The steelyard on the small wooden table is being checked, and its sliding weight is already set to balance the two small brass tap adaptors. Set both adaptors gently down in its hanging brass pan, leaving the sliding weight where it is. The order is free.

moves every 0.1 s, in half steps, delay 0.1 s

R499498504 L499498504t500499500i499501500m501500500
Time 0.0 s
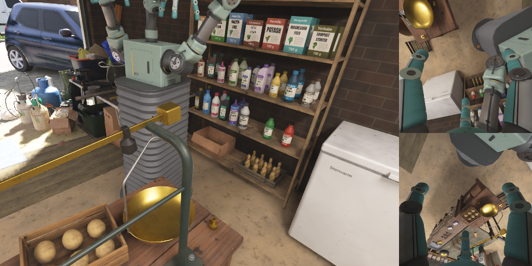C528 R404490500500600500584500446142t500418647i571541647m429541647e378468555 L476497484500600500415500553142t500582647i571459647m429459647e525474520

L508510497t500491500i492505500m508505500
L521530484499500502500t500488500i490506500m510506500
L537552469498502506500t500489500i490505500m510506500
L550570457497502507500t500492500i491505500m509505500
L558582449495502507500t500494500i490505500m510506500
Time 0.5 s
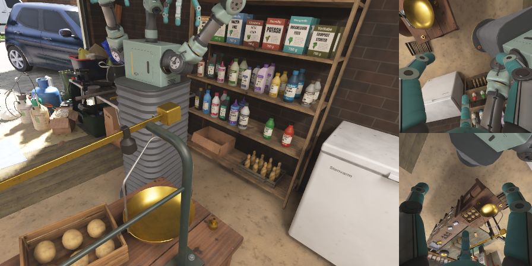C528 R404490500500600500584500446142t500418647i571541647m429541647e379468554 L481504480498600500416498554123t500569647i560465647m440465647e530478516

L561590446495502507500t500495500i490506500m510506500e575588449
L560592444495502507500t500495500i491506500m510505500e570594450
L560594444495502507500t500493500i490506500m510506500e566598456
L561594442495502507500t500492500i490506500m510506500e558598464
L561594442494502504500t500492500i490506500m510506500e552600470
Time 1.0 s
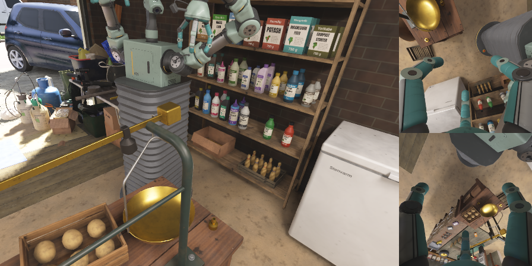C528 R404490500500600500584500446142t500418647i571541647m429541647e378468555 L493523467492600497417495555097t500561647i547473647m453473647e547498505

L561594440494502504500t500492500i490506500m510506500
L559594439494502504500t500491500i489506500m510506500
L558594436494502504500t500491500i495502500m505503500
L554594437492502503500t500489500i495503500m505503500
L553594434492500503500t500488500
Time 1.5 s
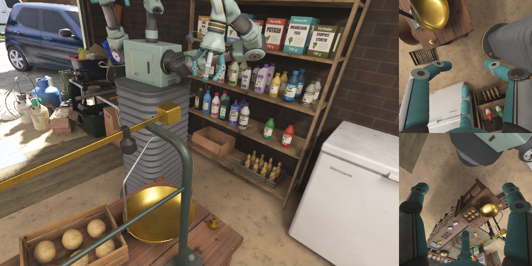C528 R404490500500600500584500446142t500418647i571541647m429541647e379468555 L507545452487599494418493556067t500548647i533481647m467481647e557520500

L548596435490500503500t500498499i495503499m505503499
L546598434491500501500t500491497i485508495m514508495
L543600433491502501500t500496499i497502499m503502499
L539600431492500499500t500489498i491505497m509505497
L533600429492500499500t500499501i507496502m493496502
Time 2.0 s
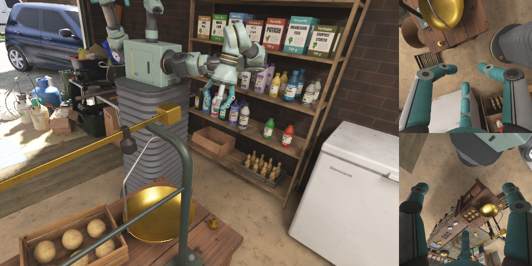C528 R404490500500600500584500446142t500418647i571541647m429541647e379468555 L518570434484598487419494558043t500534645i523486645m476487645e561534500

L527602429491500496500
L522602429491502496500
L518602430491502496500t500502501
L512604430491502495500
L507604430492502493500
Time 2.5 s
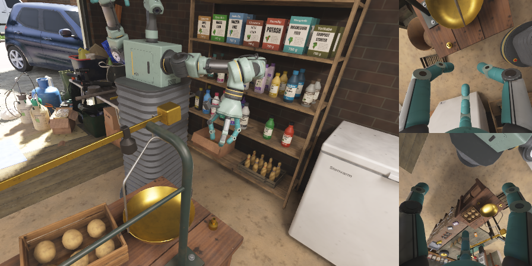C528 R404490500500600500584500446142t500418647i571541647m429541647e379468555 L524594417486597481419499559052t500534646i529483646m471483646e560541494

L503606430490502492500
L500606432490502492500
L498606433491502490500
L494604438493502489500
L492600441493502489500
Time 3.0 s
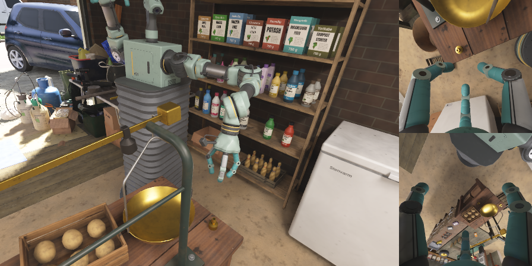C528 R404490500500600500584500446142t500418647i571541647m429541647e379468555 L525619401491597476420508560052t500535647i529483646m470483646e553549482

L489590449494502487500
R500500506 L491580456494502487500e454546451
L490566464494504487500
L491554473495504485500
L493538485496504488500
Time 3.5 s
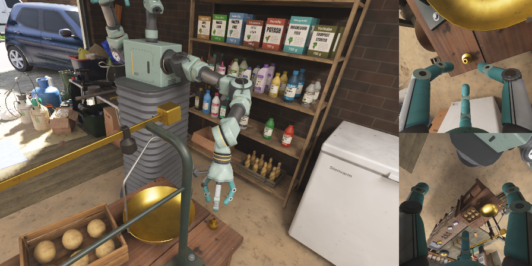C528 R404490500500600500584500446142t500418647i571541647m429541647e378467555 L523639389500596473423517561052t500535647i529483646m470483646e544560471

hold
L500502500
hold
hold
hold
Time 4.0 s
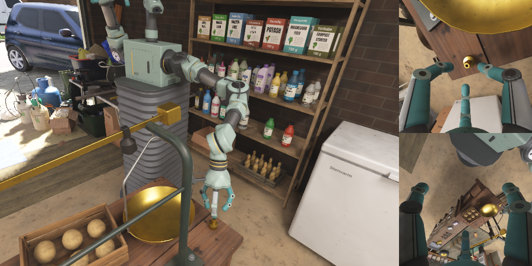C528 R404490500500600500584500446142t500418647i571541647m429541647e378467555 L522643387503596471425521562052t500535647i529483646m470483646e541563469

hold
hold
L498494506
L498492506
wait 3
L498520499
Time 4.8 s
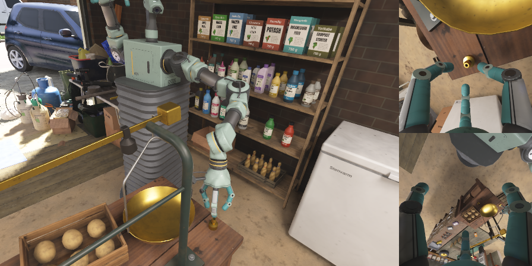C528 R404490500500600500584500446142t500418647i571541647m429541647e378467555 L522642388503596471425521562052t500535647i529483646m470483646e541563469

L498542495501500498500
L498558493
L498554493499500497500
L500544496499500497500
L498532499
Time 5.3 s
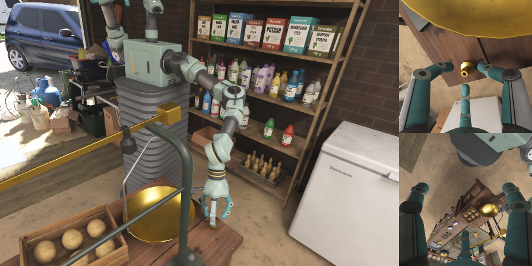C528 R404490500500600500584500446142t500418647i571541647m429541647e378467555 L522653386504596472425522562052t500535647i529483646m470483646e537568466

L499516502
hold
L499498502
hold
hold
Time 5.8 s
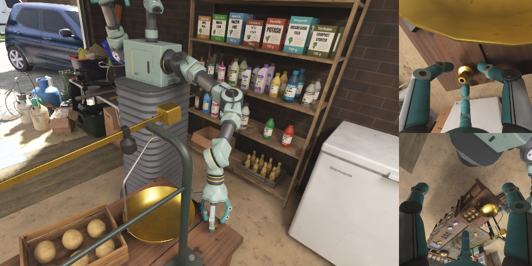C528 R404490500500600500584500446142t500418647i571541647m429541647e378467555 L522656386505596472425522562052t500535647i529483646m470483646e535571465

Lt500496500i497502500m503502500
Lt500495500i496502500m504502500
Lt500495500
Lt500495500i496502500m504502500
Lt500495500i496502500m504502500
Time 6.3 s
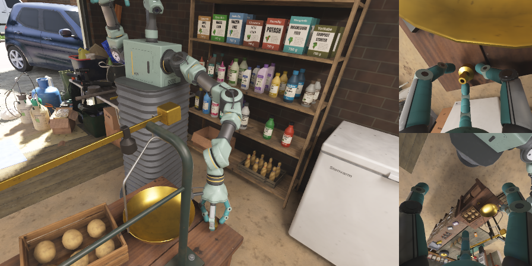C528 R404490500500600500584500446142t500418647i571541647m429541647e378467555 L522656385505596472425522562044t500530647i526485646m474485646e535571465

Lt500495500
Lt500495500i496502500m504502500
Lt500495500i497502500m503502500
Lt500495500i497502500m503502500
Lt500495500i496502500m504502500
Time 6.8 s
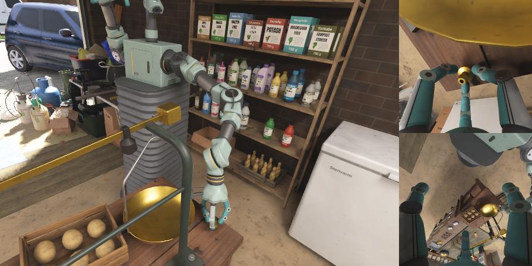C528 R404490500500600500584500446142t500418647i571541647m429541647e378467555 L522656385505596471425522562032t500522647i521487646m479488646e535571465

Lt500497499i497502499m503502499
Lt500491495i488507494m511507494
Lt500485492i481512489m519511489
Lt500483491i479512488m521512488
L499492504t500484492i480511489
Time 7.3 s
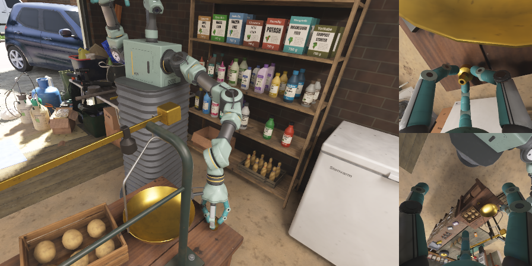C528 R404490500500600500584500446142t500418647i571541647m429541647e378467555 L522656385505596472425522562027t500520646i519489645m480488646e535571465

L499474508i481510490m520512489
L501454515499498502500
L505444538498496506500
L504444563496494509500
L499448583496492511500
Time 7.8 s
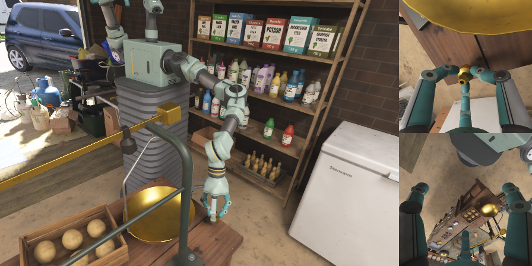C528 R404490500500600500584500446142t500418647i571541647m429541647e378467555 L522649389504596471424521561027t500519646i519489645m480488646e539567468

L490450588496492511500
L479454584498494510500
L466454579500494506500
L448450576498492506500
L428444571499492504500
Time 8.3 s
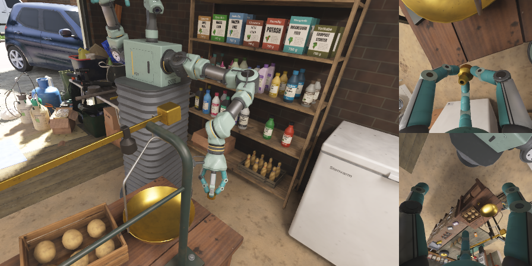C528 R404490500500600500584500446142t500418647i571541647m429541647e378467555 L518639407499595469419517556027t500519646i519489645m480488646e552553480

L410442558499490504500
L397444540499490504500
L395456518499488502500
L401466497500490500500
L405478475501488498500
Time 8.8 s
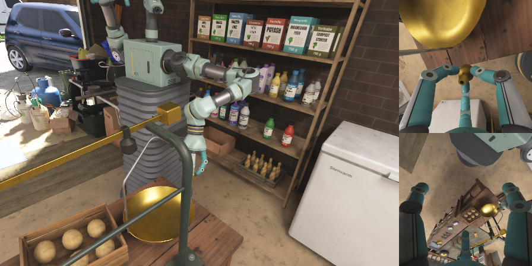C528 R404490500500600500584500446142t500418647i571541647m429541647e378468555 L498628417499594467414516549027t500519646i519489645m480488646e552552480

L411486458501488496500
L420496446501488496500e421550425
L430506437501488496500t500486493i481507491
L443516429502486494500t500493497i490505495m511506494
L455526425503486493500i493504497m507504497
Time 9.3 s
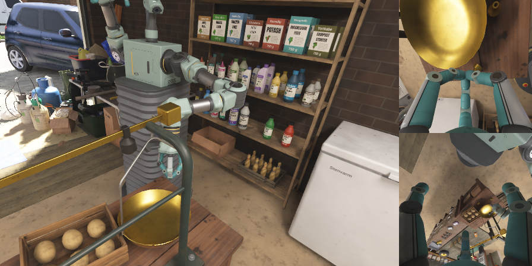C528 R404490500500600500584500446142t500418647i571541647m429541647e378468555 L479627406505595469411518541000t500508640i506496639m494497639e537564465

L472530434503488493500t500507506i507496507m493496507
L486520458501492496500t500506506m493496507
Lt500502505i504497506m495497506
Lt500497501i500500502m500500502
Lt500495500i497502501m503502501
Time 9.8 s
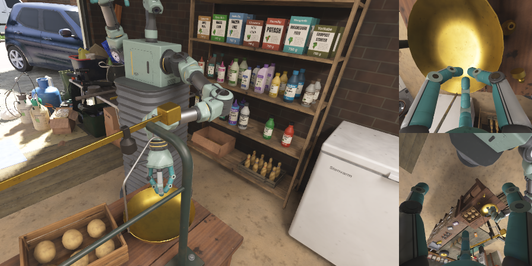C528 R404490500500600500584500446142t500418647i571541647m429541647e378467555 L475632395510595471408520535011t500512647i512493646m488493647e523569456

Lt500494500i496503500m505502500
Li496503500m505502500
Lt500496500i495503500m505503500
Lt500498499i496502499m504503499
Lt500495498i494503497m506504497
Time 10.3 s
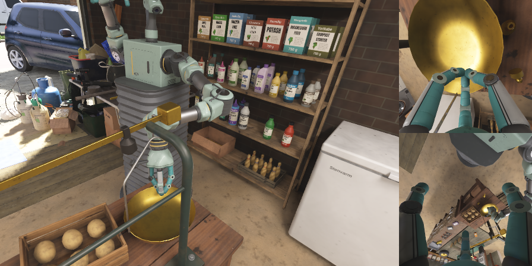C528 R404490500500600500584500446142t500418647i571541647m429541647e378467555 L475632395510595471409520535000t500507648i508496648m492495648e523569456

Lt500494497i494504496
hold
L491488514503504499500t500499499i499501498m501501498
L476480529506508496500t500513500i510494500m490495500
L459474546509514493500t500527502i519489500m481490500
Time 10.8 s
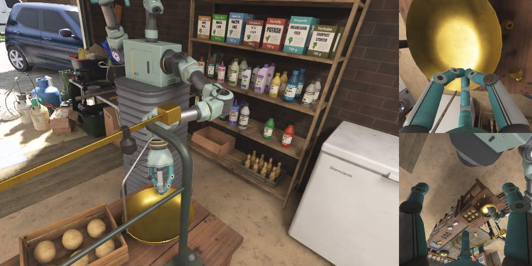C528 R404490500500600500584500446142t500418647i571541647m429541647e378467555 L474631396510595472409520536000t500507647i508495647m493495647e523569456

L449474562512518492500t500521499i521488500m479488500
L446488576515522489500t500516499
L448506587516524485500
L456528588517526483500
L466538583515526482500
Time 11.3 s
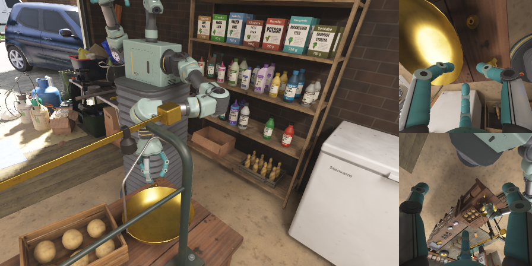C528 R404490500500600500584500446142t500418647i571541647m429541647e378467555 L463630411515597480418523552050t500533647i529483647m471484647e519567454

L479546571513524483500
L487546562512524485500
L493544547512522485500
L496540533512522485500
L499528519510516491500
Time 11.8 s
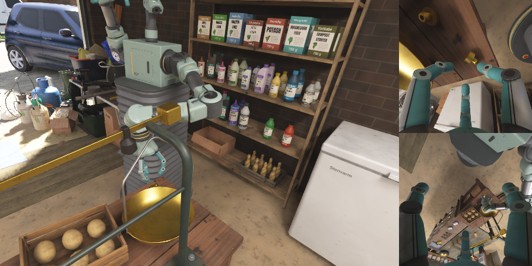C528 R404490500500600500584500446142t500418647i571541647m429541647e378468555 L460640425524596486433527569052t500534647i529483647m471483647e513571452

L500512511506508496500
hold
hold
hold
L501518503
L506540502498500499500e493516502
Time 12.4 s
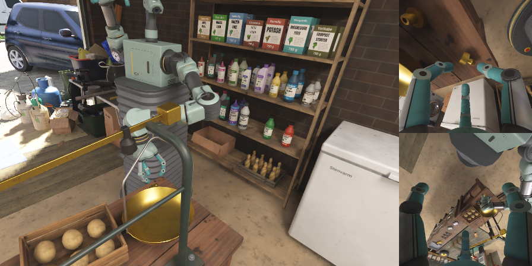C528 R404490500500600500584500446142t500418647i571541647m429541647e378467555 L460643427526596488437526573052t500534647i529483647m471483647e511572451

L507554503e493518502
L506550500e492522503
L506540500
R500498506 L504530501
L502516501
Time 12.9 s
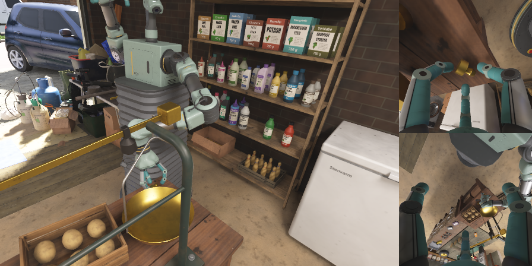C528 R404490500500600500584500446142t500418647i571541647m429541647e378467555 L461654427526596487437527573052t500534647i529483647m471483647e510576452

hold
hold
hold
Lt500494500i496503500m505503500
hold
Lt500494500i496503500
